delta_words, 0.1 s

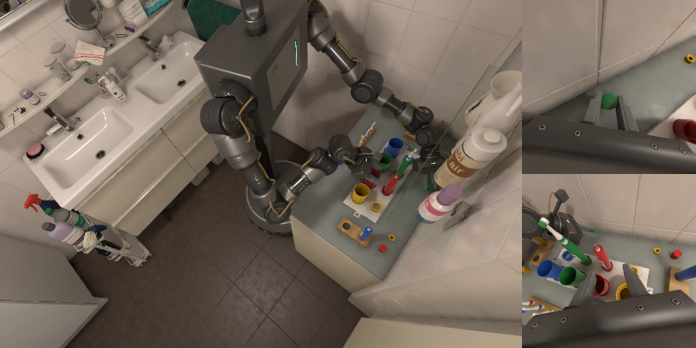R 288 908 442, 67 73 -15, -23 0 -97, 48. L 522 1056 449, 10 76 -64, -99 0 -15, 25. Base. Camera 1093, -14 88 46, 99 16 0

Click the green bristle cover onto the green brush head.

R left 46 up 22 near 26 cw 3 tipleft 1 close 1 L right 2 up 13 ccw 3 close 10 B500500500
